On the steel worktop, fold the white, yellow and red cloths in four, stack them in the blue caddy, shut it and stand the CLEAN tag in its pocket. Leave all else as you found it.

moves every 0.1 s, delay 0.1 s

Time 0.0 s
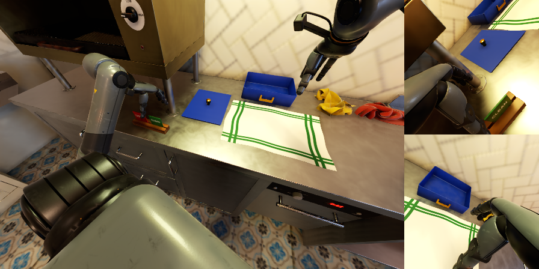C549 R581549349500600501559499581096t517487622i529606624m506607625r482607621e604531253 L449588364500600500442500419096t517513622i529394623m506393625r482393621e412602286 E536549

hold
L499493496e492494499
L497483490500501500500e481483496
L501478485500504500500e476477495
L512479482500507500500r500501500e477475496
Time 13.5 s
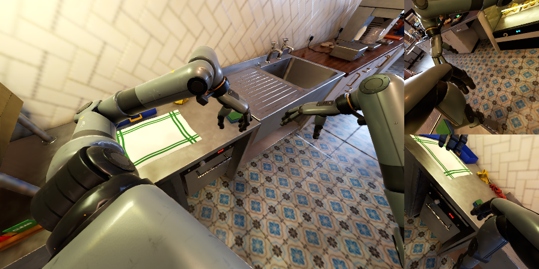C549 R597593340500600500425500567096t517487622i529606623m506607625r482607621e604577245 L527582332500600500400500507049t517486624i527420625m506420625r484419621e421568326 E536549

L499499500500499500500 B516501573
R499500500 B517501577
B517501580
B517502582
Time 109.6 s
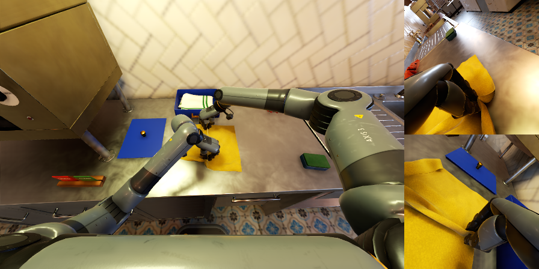C551 R507634373500600501400500509000t516537624i524551625m506550624r487540564e580552309 L510635324499600501400499502000t516468625i523453624m506451625r487459567e432615265 E500552

Rr500500497 Lt503474490i499509496m500510494r500500497
Rr500500497 Lt505463484i499514493m500515491
Lt505461482i499516492m500515490r500500497
Rr500501497 Lt505462483r500500497
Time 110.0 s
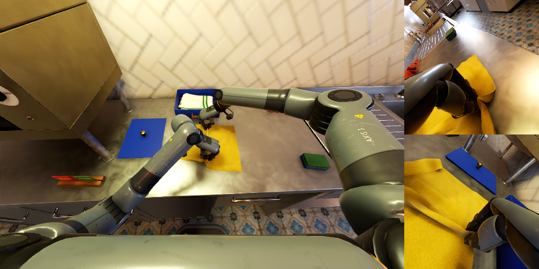C551 R507634373500600501400500509000t516537624i524551625m506550624r487541560e580552309 L510635324499600501400499502000t516467625i524452624m506453625r487459564e432615265 E500552

Lr500500497
Rr500501498 Lr500500497
Rr500501499 Lr500500497
Rr500501499
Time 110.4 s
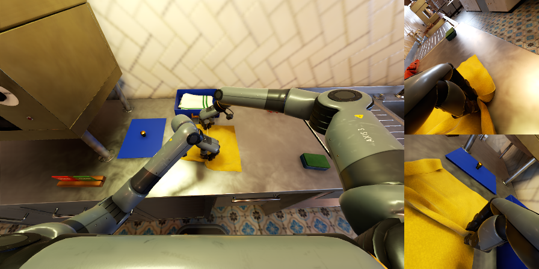C551 R507634373500600501400500509000t516537624i524551625m506550624r487542557e580552309 L510635324499600501400499502000t516467625i524452624m506453624r487459560e432615265 E500552

Lr500499497
hold
R502505501 L501505501
R503500501499499500500 L502501501499499499500r500499499
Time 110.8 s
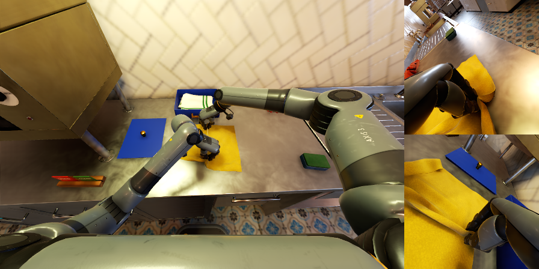C551 R507634373500600501400500509000t516537624i524551625m506550624r486543557e580552309 L510635324499600501400499502000t516467625i524452624m506453624r487458557e432615265 E500552

R504491501499498500500e502492500 L503492500499498499500
R504480501500497500500e503487500 L503480499500497499500
R505467500500496500500e507484498 L504468498500496499500
R507459500500496500500e508481498 L506461497500496500500
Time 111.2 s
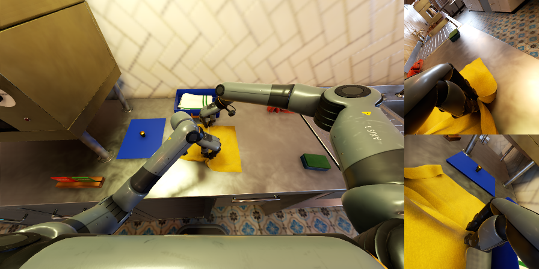C551 R508626372500600500400500504000t516537624i524551625m506549624r486543556e582547307 L511627323500600500400500498000t516466625i524452624m506453624r486457556e433614265 E500552

R511457501500496500500 L511458498500496500500
R516456503500496500500 L516457499500496500500e506487527
R522458503 L521459499500497500500e504481534
R526459503500498500500 L526462499499498500500e507477536
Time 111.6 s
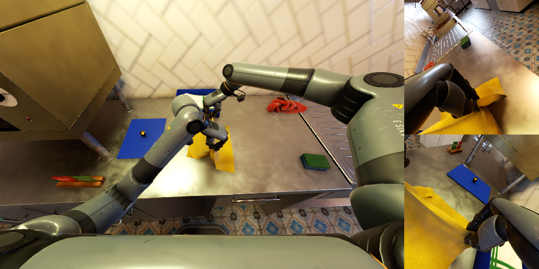C551 R515607372500600500400500499000t516537624i524551625m506549624r486543556e588539305 L517608323500600501400500492000t516466625i524452624m506453624r486457556e436609277 E500552

R531461502 L530463499e512475535
R534462502 L533464499e513471535
R534464502 L533466499500500500500e511466535
R531466502 L531468499e510465532
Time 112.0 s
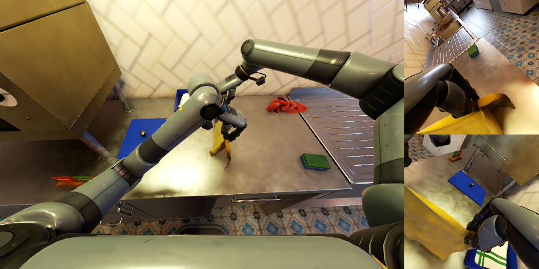C551 R527593372500600501400500498000t516537624i524551625m506549624r486543556e594534301 L529594324500600500400500492000t516466625i524452624m506453624r486457556e440600289 E500552

R526471502 L526473499e509468526
R521476502 L521478499e510475518
R515483502 L515484499e508483511
R509489502 L510490499e503488507
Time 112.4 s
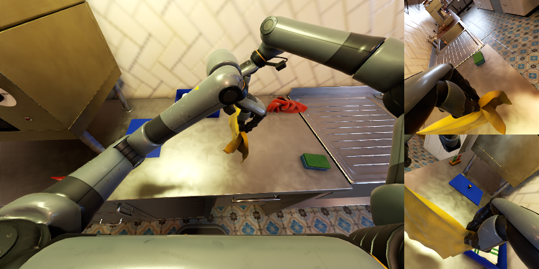C551 R538581372500600500400500498000t516537624i524551625m506549624r486543556e598529296 L540582324499600500400499492000t516466625i524452624m506453624r486457556e446584301 E500552

R505494502 L505496499e500494503
Le499498501
hold
hold
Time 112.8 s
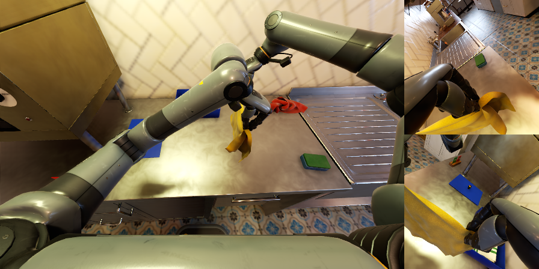C551 R539580372500600500400500498000t516537624i524551625m506549624r486543556e599529296 L542581324500600500400500492000t516466625i524452624m506453624r486457556e446582302 E500552

hold
hold
hold
hold
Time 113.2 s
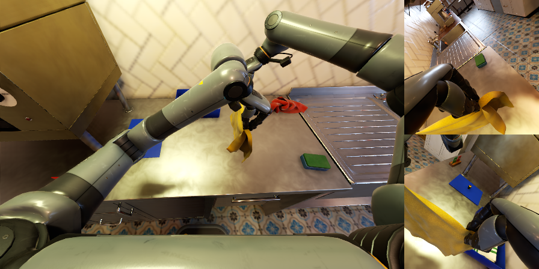C551 R539580372500600500400500498000t516537624i524551625m506549624r486543556e599529296 L542581324500600500400500492000t516466625i524452624m506453624r486457556e446582303 E500552

hold
hold
hold
hold
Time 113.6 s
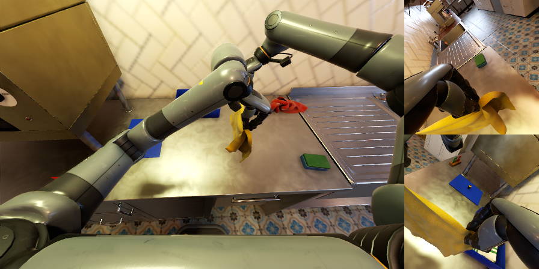C551 R539580372500600500400500498000t516537624i524551625m506549624r486543556e599529296 L542581324500600500400500492000t516466625i524452624m506453624r486457556e446582303 E500552

hold
hold
hold
hold
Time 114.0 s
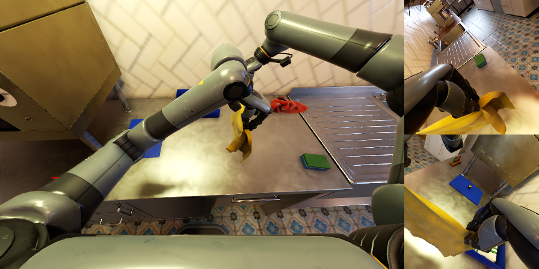C551 R539580372500600500400500498000t516537624i524551625m506549624r486543556e599529296 L542581324500600500400500492000t516466625i524452624m506453624r486457556e446582302 E500552

hold
hold
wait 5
R501505497 L501506494
R502512492 L501513490
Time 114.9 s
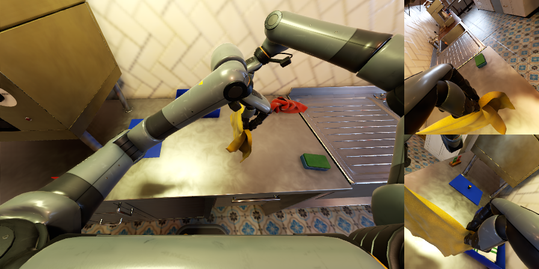C551 R539580372500600500400500498000t516537624i524551625m506549624r486543556e599529296 L542581324500600500400500492000t516466625i524452624m506453624r486457556e446582302 E500552

R503522487 L502524485
R502529485 L501532483500500499500
R496532492500500499500e503506498 L496533489500500498500
R490529501500500497500 L490531498500500497500
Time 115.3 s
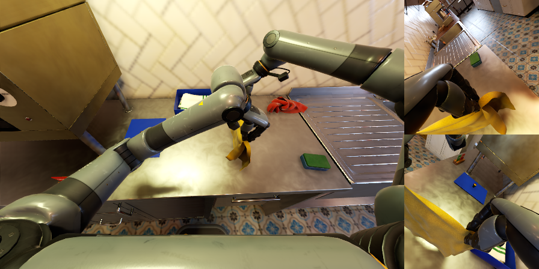C551 R539593367501600500400501498000t516537624i524551625m506549624r486543556e602532294 L541594318501600501400501492000t516466625i524452624m506453624r486457556e441590298 E500552

R481524509500500496500 L481526507499500496500
R474520514500500495500 L474521512499500495500
R469516516501500494500 L469517513500500494500
R465514514501500494500e467504521 L465516511500500494500
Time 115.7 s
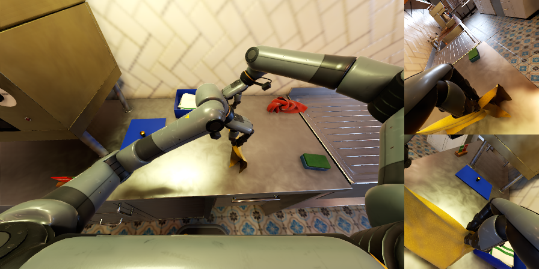C551 R531601371507600499400507498000t516537624i524551625m506549624r486543556e597534299 L534602322507600500401507491000t516466625i524452624m506453624r486457556e434595292 E500552

R462516510501500493500e464501519 L461518507500500494500
R459519507502500492500 L459522504500500493500
R456523504502500493500 L457525501500500492500
R455525502501500493500 L455527499500500492500
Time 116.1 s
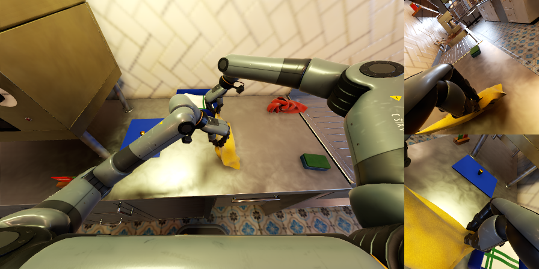C551 R514610374518598500402518498000t516537624i524551625m506549624r486543556e582537307 L517610326517598501402517491000t516466625i524452624m506453624r486457556e419600281 E500552

R456526501501500492500 L455528498500500493500e470509457
R455525501502500492500e451511508 L455529498500500493500e474506458
R456525501502500493500e448513504 L456528498499501493500e477502461
R459524501501500493500e447518499 L458526498499500493500
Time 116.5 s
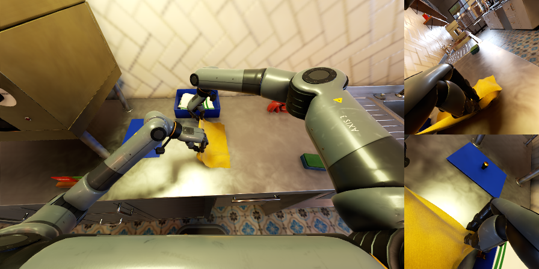C551 R495621374529596501404529498000t516538624i524551625m506549624r486543556e562542312 L498622326528596502405529492000t516466625i524452624m506453624r486457556e406603263 E500552

R466521501501500494500e452519495 L465523499500500494500
R473517501501500496500e458516492 L472519499500500495500
R484511501501500497500e470513493 L482513498
R492506501e483508495 L491508498499500499500
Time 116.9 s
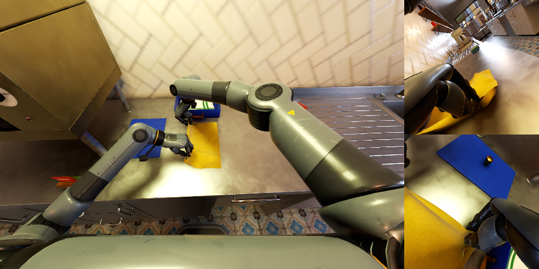C551 R482630374537593501407537499000t516538624i524551625m506549624r486543556e540550311 L484630326537593502407537492000t516466625i524452624m506453624r486457556e400603251 E500552

R497502501 L496504499
hold
L499502498500500500500
hold
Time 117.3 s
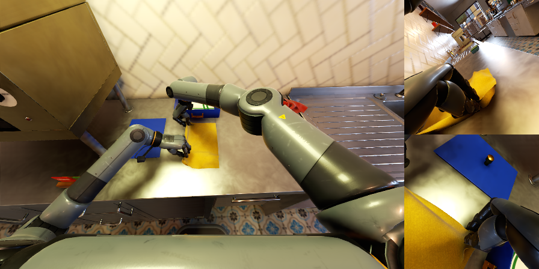C551 R480631374537593501407537499000t516538624i524551625m506549624r486543556e535552309 L483632326537593502408537492000t516466625i524452624m506453624r486457556e399603249 E500552

hold
L500501499
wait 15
Rt504527488i499486494m500490494r500500501 Lt505468487i499512495m500510494r500500501
Rt502511495i500498498m500501498r500499505 Lt503484494i500499499m500497498r500501505
Rt501496499i501508500m500512500r500500507 Lt501500498i501487500m500486500r500502508
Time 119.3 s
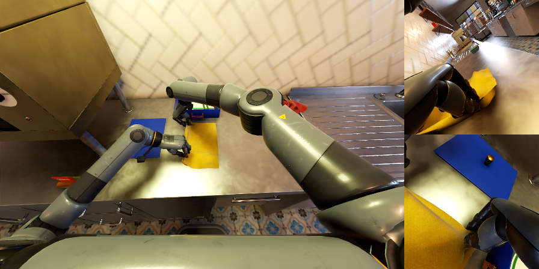C551 R480631374537593502407537499000t516538624i524552625m506550624r486542557e535552309 L483632326537593502408537492000t516466625i524452624m506453624r486457557e399603249 E500552

Rt500491500i501512500m500514501r500498508 Lt501505499i501488500m500484501r500500507
Rt500489501i501512499m500513501r500498506 Lt501508500i502484499m500486501r500501505
Rt500493501i501507500m500506501r500499503 Lt500506501i501491500m500494501r500501503
Rt500498500i500502500m500501500 Lt500502500i500496500
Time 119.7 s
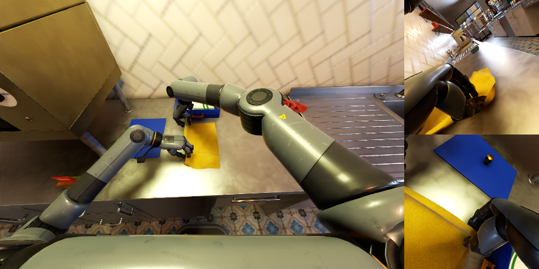C551 R480631375537593502407537499015t517531623i525562625m506563624r487540566e535552309 L483632326537593502408537492014t517469623i525440624m506437624r487459565e399603249 E500552

Rt500499500i500501500m500501500 Lt500501500i500499500
R496491500t500495500i500505500m500505500 L495492500t500505500i500495500m500495500
R490480500 L488480499
R494476498501503501500 L486476499499497502500
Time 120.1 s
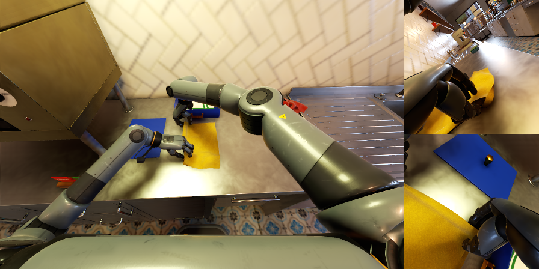C551 R479629375537593501407537499022t517528623i525566625m506567625r487540566e535551309 L482631326537593502408537492022t517472624i525434624m506434625r487460567e399603249 E500552

R504479496501506503500t500499500i500500499m500500499 L489479500499494503500t500501500i500500501m500499500
R520484497502509505500t500495500i500505500m500505500 L493484502498491505500t500506500i500495500m500495500
R532489496502512507500t500489500i501510500m500511500e555473505 L497489504497488507500t500511500i501490500m500490500
R540492494502515509500t500484500i501515500m500515500 L499492505497486508500t500516500i501485500m500485500
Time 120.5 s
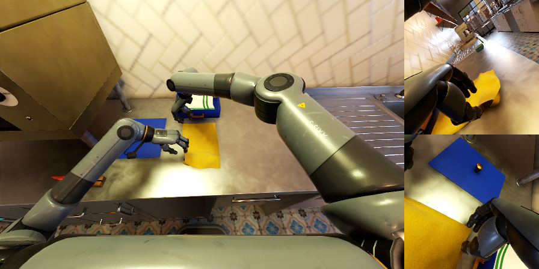C551 R481620374534594501406534507030t517523623i526570624m506570624r487540566e547543312 L477622326533594503407533483031t517477624i526430625m506429625r487460567e395599248 E500552

R542494493502516509500t500482500i502517500m500517500 L499493505497484509500t500517500i502483500m500483500
R543494492502516509500t500484500i501516500m500515500 L498493505497484509500t500516500i501485500m500485500
R543494492502516510500i501510500e550480485 L498493505497484509500i501490500m500490500
R543494492502516509500 L499494505497484509500
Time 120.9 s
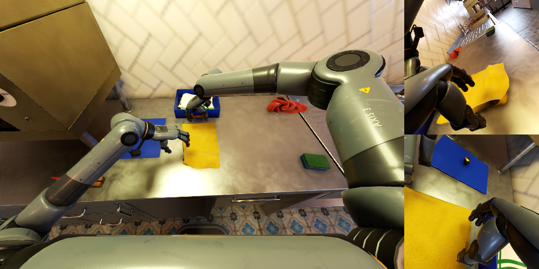C551 R498617371520598498407520531070t517504624i528591625m506590625r487540566e572532310 L475618328519598504410519460070t517496624i528410625m506410625r487460567e393597249 E500552

R543494493502516509500 L499494506497484509500
R538496492502516508500 L500494507497484508500
R531496490502516506500 L501495508497484506500
R520497487501517504500e517483483 L503497511498484505500
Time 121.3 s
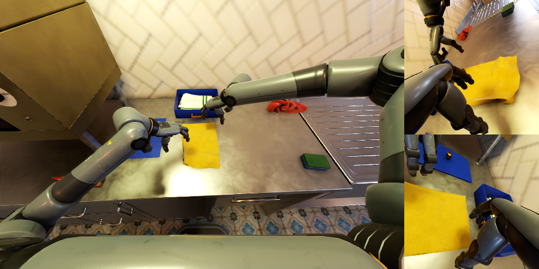C551 R517614367505600499417504556079t517499624i528595625m506595625r487540566e593523298 L474616331504600502423504436080t516502624i528405625m506405625r487460567e395597255 E500552

R508499483501518503500e516493486 L505499513499484504500
R498501480500518502500e517508490 L508500516500484502500
R492502479500518501500 L510501517500485500500
R490501480500519500500 L511502518500485500500
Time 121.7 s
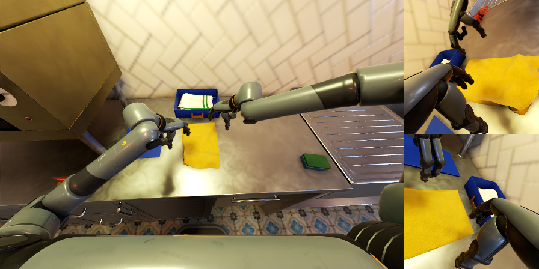C551 R521614361501600500432501573079t517498624i528595625m506595625r487540566e599522294 L476615337500600500438500421080t516502624i528405625m506405625r487460567e399599261 E500552

R490501480500519500500 L510502518500484500500
R490504482500517500500 L509504517501486500500
R491507484500515500500 L508507514501488500500
R493514487500511500500 L506514510500491500500
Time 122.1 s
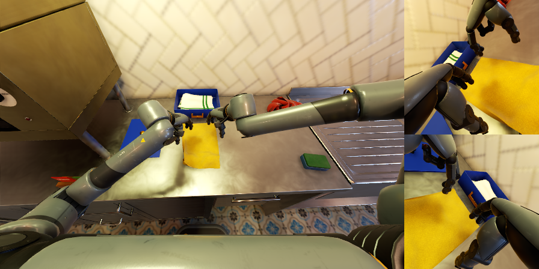C551 R516615352500600500455501589079t517499624i528595625m506595625r487540566e602529294 L481616344500600500458500409080t516502624i528405625m506405625r487460567e407602268 E500552

R496521491500507500500 L504521507500494500500
R498517496 L502517503501497500500
R499507499500501500500 L500507501
hold
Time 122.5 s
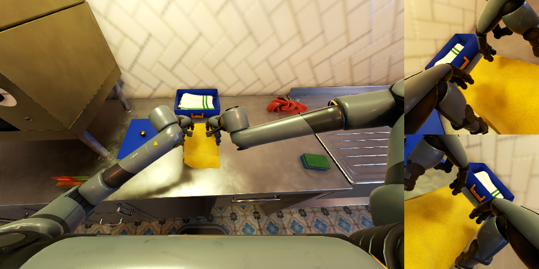C551 R514622348500600499466501594079t517499624i528595625m506595625r487540566e600536296 L483623348500600500467500406080t516502624i528405625m506405625r487460567e410604268 E500552

L500500499500500500500
hold
R500500500
hold
